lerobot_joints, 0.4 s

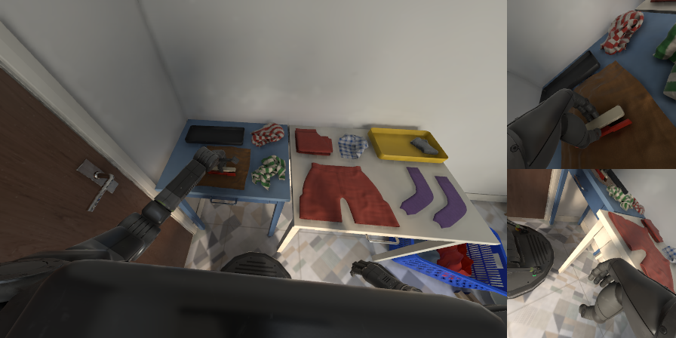R joints -28 85 -53 110 -76 -17 126, 111 -381 748, -7 -4 -100, 82 57 -8, 50, tips 15 14 124, 21 79 125, 4 79 125, -13 79 122, -27 82 110. L joints 24 22 -32 83 10 -61 34, 530 199 806, 0 0 -100, -100 -6 0, 18, tips 15 -27 125, 24 -59 126, 6 -61 125, -10 -43 55, -22 -42 51. Torso joints 396. Base. Head 5 55. Camera 62 4 1477, 57 5 -82, 9 -100 0
{"right_j1.pos": -28.0, "right_j2.pos": 84.9, "right_j3.pos": -53.4, "right_j4.pos": 110.0, "right_j5.pos": -75.7, "right_j6.pos": -17.4, "right_j7.pos": 125.6, "right_grip.pos": 52, "right_thumb_x.pos": 14.7, "right_thumb_y.pos": 14.1, "right_thumb_z.pos": 124.3, "right_index_x.pos": 21.1, "right_index_y.pos": 79.0, "right_index_z.pos": 125.2, "right_middle_x.pos": 4.1, "right_middle_y.pos": 79.2, "right_middle_z.pos": 125.4, "right_ring_x.pos": -12.5, "right_ring_y.pos": 79.4, "right_ring_z.pos": 121.8, "right_little_x.pos": -27.4, "right_little_y.pos": 81.6, "right_little_z.pos": 109.7, "left_j1.pos": 23.5, "left_j2.pos": 21.8, "left_j3.pos": -32.1, "left_j4.pos": 83.2, "left_j5.pos": 10.2, "left_j6.pos": -61.3, "left_j7.pos": 34.5, "left_grip.pos": 18, "left_thumb_x.pos": 14.6, "left_thumb_y.pos": -27.5, "left_thumb_z.pos": 124.8, "left_index_x.pos": 24.2, "left_index_y.pos": -59.5, "left_index_z.pos": 125.6, "left_middle_x.pos": 6.5, "left_middle_y.pos": -60.6, "left_middle_z.pos": 125.3, "left_ring_x.pos": -9.7, "left_ring_y.pos": -43.3, "left_ring_z.pos": 55.4, "left_little_x.pos": -22.1, "left_little_y.pos": -41.9, "left_little_z.pos": 50.9, "t1.pos": 395.8, "forward.pos": 0.0, "left.pos": 0.0, "turn_left.pos": 0.0, "pan.pos": 5.0, "tilt.pos": 54.9}

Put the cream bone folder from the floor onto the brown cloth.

{"right_j1.pos": -27.9, "right_j2.pos": 84.9, "right_j3.pos": -53.4, "right_j4.pos": 110.0, "right_j5.pos": -75.6, "right_j6.pos": -17.4, "right_j7.pos": 125.6, "right_grip.pos": 52, "right_thumb_x.pos": 14.7, "right_thumb_y.pos": 13.8, "right_thumb_z.pos": 124.3, "right_index_x.pos": 21.0, "right_index_y.pos": 79.1, "right_index_z.pos": 125.2, "right_middle_x.pos": 4.2, "right_middle_y.pos": 78.9, "right_middle_z.pos": 125.3, "right_ring_x.pos": -12.5, "right_ring_y.pos": 79.6, "right_ring_z.pos": 121.8, "right_little_x.pos": -27.3, "right_little_y.pos": 81.8, "right_little_z.pos": 109.6, "left_j1.pos": 23.6, "left_j2.pos": 21.8, "left_j3.pos": -32.1, "left_j4.pos": 83.1, "left_j5.pos": 10.2, "left_j6.pos": -61.3, "left_j7.pos": 34.5, "left_grip.pos": 22, "left_thumb_x.pos": 14.6, "left_thumb_y.pos": -26.2, "left_thumb_z.pos": 124.9, "left_index_x.pos": 24.1, "left_index_y.pos": -61.9, "left_index_z.pos": 125.7, "left_middle_x.pos": 6.6, "left_middle_y.pos": -62.9, "left_middle_z.pos": 125.5, "left_ring_x.pos": -9.8, "left_ring_y.pos": -43.6, "left_ring_z.pos": 55.3, "left_little_x.pos": -21.7, "left_little_y.pos": -41.9, "left_little_z.pos": 50.9, "t1.pos": 395.7, "forward.pos": -0.1, "left.pos": 0.0, "turn_left.pos": 0.0, "pan.pos": 5.0, "tilt.pos": 54.8}
